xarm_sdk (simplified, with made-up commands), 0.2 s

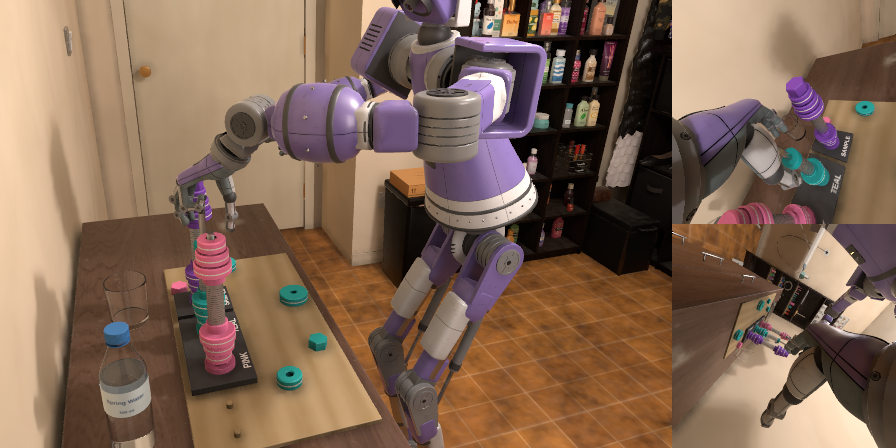R 329 -352 204, 94 30 -15, -30 95 0, 96, tips 15 -12 123, 21 106 124, 4 106 125, -13 107 122. L 567 190 249, 0 0 -100, -77 64 0, 69, tips 15 -5 124, 24 -89 126, 6 -89 125, -10 -40 66. Base. Camera 666 1133 677, -30 -85 -42, -95 32 3
right.set_servo_cartesian([328.7, -352.3, 204.1, 179.5, 81.6, -163.1])
right.set_gripper_position(850)
right.move_thumb(14.9, -12.1, 123.1)
right.move_index(21.1, 105.7, 124.2)
right.move_middle(3.9, 106.3, 125.3)
right.move_ring(-12.5, 106.7, 121.6)
left.set_servo_cartesian([567.4, 189.5, 249.3, 180.0, -0.2, -130.0])
left.set_gripper_position(614)
left.move_thumb(15.2, -4.9, 124.3)
left.move_index(23.9, -89.1, 125.5)
left.move_middle(5.9, -89.3, 125.5)
left.move_ring(-9.8, -40.3, 65.7)
base.move(0.0, 0.0, 0.0)

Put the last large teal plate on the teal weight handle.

right.set_servo_cartesian([328.5, -352.3, 204.1, 179.5, 81.6, -163.1])
right.move_thumb(14.9, -12.0, 123.1)
right.move_ring(-12.6, 106.7, 121.6)
left.set_servo_cartesian([530.5, 173.7, 257.1, 179.9, -0.2, -129.7])
left.set_gripper_position(639)
left.move_thumb(15.4, -3.6, 124.2)
left.move_index(23.8, -89.9, 125.4)
left.move_middle(5.8, -90.1, 125.4)
left.move_ring(-9.9, -40.7, 65.2)
